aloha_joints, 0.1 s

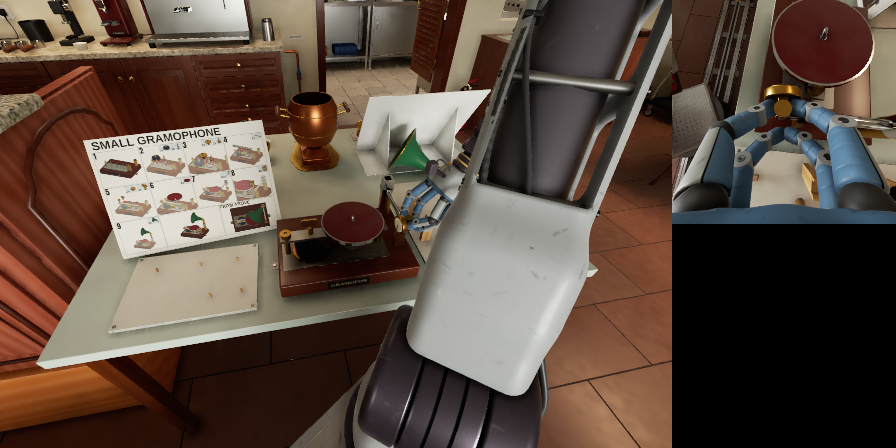R joints 68 30 116 29 64 -66, 554 -317 128, 25 54 -80, 93 -38 3, 10, tips 19 -14 146, 18 13 146, -18 5 146, -18 -5 145. Torso joints 339. Base. Head -41 42. Camera 298 136 569, 56 -48 -67, -65 -76 0
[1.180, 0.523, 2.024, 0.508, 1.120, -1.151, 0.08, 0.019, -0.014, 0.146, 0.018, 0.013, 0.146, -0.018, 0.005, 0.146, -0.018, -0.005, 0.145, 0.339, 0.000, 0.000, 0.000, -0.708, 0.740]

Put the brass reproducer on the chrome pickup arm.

[1.180, 0.523, 2.025, 0.509, 1.120, -1.151, 0.02, 0.019, -0.013, 0.145, 0.018, 0.011, 0.145, -0.018, 0.004, 0.145, -0.018, -0.004, 0.145, 0.339, 0.000, 0.000, 0.000, -0.708, 0.740]
